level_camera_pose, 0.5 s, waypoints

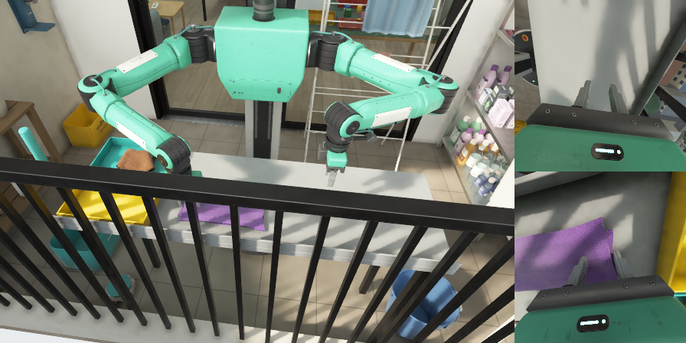R -204 812 675, 9 100 -1, -99 9 13, 50. L 220 697 678, 0 100 0, -9 0 -100, 35. Base. Camera 829, 1 71 71, 100 -1 0
R449703419509600499401509513050 L555674420500600500491500400035 B500500500

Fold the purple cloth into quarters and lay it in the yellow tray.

R449704419509600499401510513036 L555674419501600500492500400035
